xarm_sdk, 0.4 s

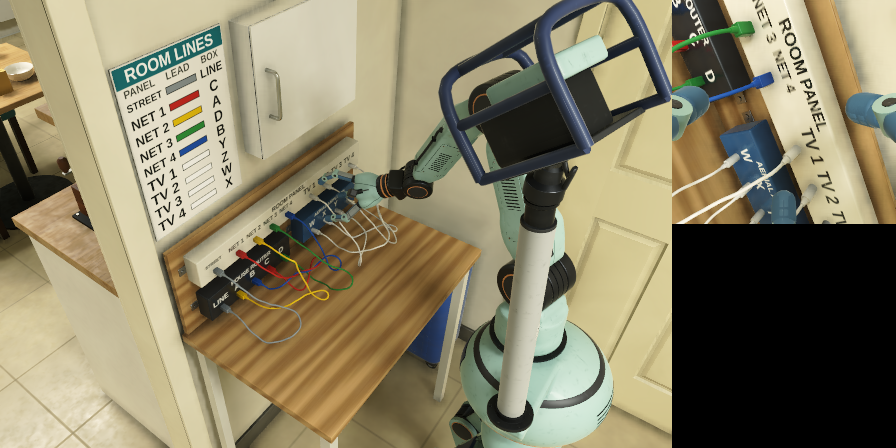R 538 -28 291, 86 25 -45, 46 -76 46, 91, tips 0 -59 147, 44 25 147, -44 25 147. Base. Camera -186 913 1200, 46 -61 -64, -80 -60 -1
arm.set_servo_cartesian([538.5, -28.1, 290.7, 134.7, -49.7, 69.0])
arm.set_gripper_position(542)
arm.move_thumb(0.0, -58.7, 147.1)
arm.move_index(43.7, 25.2, 146.8)
arm.move_middle(-44.0, 25.2, 146.7)
base.move(0.0, 0.0, 0.0)

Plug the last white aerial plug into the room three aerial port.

arm.set_servo_cartesian([541.6, 34.1, 285.7, 133.7, -49.8, 68.7])
arm.set_gripper_position(373)
arm.move_thumb(0.0, -45.4, 147.1)
arm.move_index(32.2, 18.9, 146.9)
arm.move_middle(-30.2, 17.6, 146.7)
